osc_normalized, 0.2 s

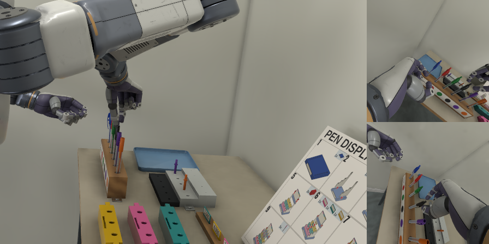R 525 77 945, 13 0 -99, 88 47 11, 9, tips 15 30 124, 15 64 125, 6 44 70, -10 40 63, -22 40 57. L 537 262 900, 12 -93 -34, -99 -13 0, 7, tips 18 -31 106, 18 -63 108, 6 -44 74, -10 -41 66, -22 -39 60. Camera -258 -826 1245, 73 64 -23, 68 -73 13

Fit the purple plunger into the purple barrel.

[0.000, 0.000, 0.000, 0.000, 0.000, 0.000, 0.81, 0.000, 0.000, 0.000, -0.001, 0.001, 0.006, 0.001, -0.002, 0.010, 0.001, 0.002, 0.010, -0.002, -0.001, 0.008, 0.000, 0.000, 0.000, 0.000, 0.000, 0.000, 0.85, 0.000, 0.000, 0.000, 0.000, 0.000, 0.000, 0.000, 0.000, 0.000, 0.000, 0.000, 0.000, 0.000, 0.000, 0.000]
